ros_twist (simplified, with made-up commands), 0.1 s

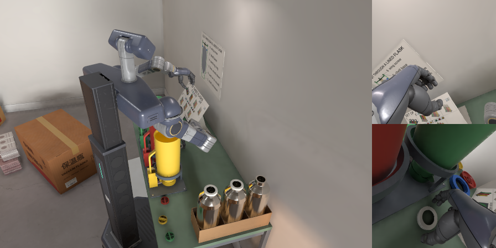R 422 137 652, 0 0 -100, -9 100 0, 78, tips 15 0 125, 24 93 125, 6 93 125, -10 40 66, -22 39 59. L 467 103 1101, 36 -9 -93, -89 27 -37, 33, tips 15 -23 124, 21 -71 125, 4 -71 125, -13 -72 122, -27 -73 109. Base. Camera -443 -940 1779, 53 62 -57, 77 -64 2

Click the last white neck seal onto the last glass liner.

right_twist: {linear: {x: -0.003, y: 0.008, z: -0.064}, angular: {x: 0.00, y: 0.00, z: 0.00}}
right_gripper: {position: 0.078}
right_thumb: {thumb_x: 0.000, thumb_y: 0.000, thumb_z: 0.000}
right_index: {index_x: 0.000, index_y: 0.000, index_z: 0.000}
right_middle: {middle_x: 0.000, middle_y: 0.000, middle_z: 0.000}
right_ring: {ring_x: 0.000, ring_y: 0.000, ring_z: 0.000}
right_little: {little_x: 0.000, little_y: 0.000, little_z: 0.000}
left_twist: {linear: {x: 0.000, y: 0.000, z: 0.000}, angular: {x: 0.00, y: 0.00, z: 0.00}}
left_gripper: {position: 0.033}
left_thumb: {thumb_x: 0.000, thumb_y: 0.000, thumb_z: 0.000}
left_index: {index_x: 0.000, index_y: 0.000, index_z: 0.000}
left_middle: {middle_x: 0.000, middle_y: 0.000, middle_z: 0.000}
left_ring: {ring_x: 0.000, ring_y: 0.000, ring_z: 0.000}
left_little: {little_x: 0.000, little_y: 0.000, little_z: 0.000}
cmd_vel: {linear: {x: 0.000, y: 0.000}, angular: {z: 0.00}}
